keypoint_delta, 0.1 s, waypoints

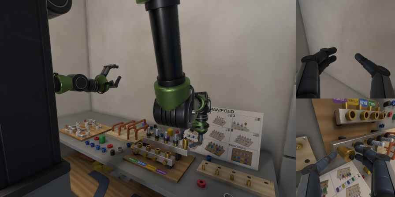R 204 355 762, -42 86 29, -70 -51 50, 44, tips 0 -31 145, 12 30 146, -12 30 147. L -168 2 836, 51 -47 73, 27 88 38, 44, tips 0 31 145, 12 -30 147, -12 -30 147. Base. Camera 481, 0 17 99, 100 0 0

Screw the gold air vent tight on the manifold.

R512500541486497457474503387t500504500i500496500m500496500 L500500500500504502498496498t500500500i500500500m500500500 B500500500
